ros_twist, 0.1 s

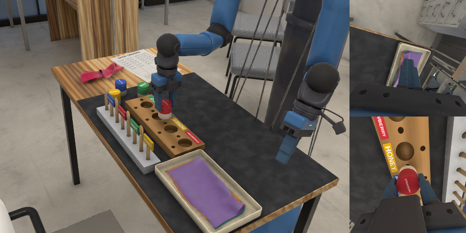R 458 -96 102, 0 -1 -100, 100 -4 0, 47. L 412 384 188, 40 6 -91, 90 12 41, 0. Base. Camera 1084 809 790, -50 -67 -56, -82 57 6

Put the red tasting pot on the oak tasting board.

right_twist: {linear: {x: 0.003, y: 0.190, z: -0.004}, angular: {x: 0.00, y: 0.00, z: 0.00}}
right_gripper: {position: 0.042}
left_twist: {linear: {x: 0.000, y: 0.000, z: 0.000}, angular: {x: 0.00, y: 0.00, z: 0.00}}
left_gripper: {position: 0.000}
cmd_vel: {linear: {x: 0.000, y: 0.000}, angular: {z: 0.00}}
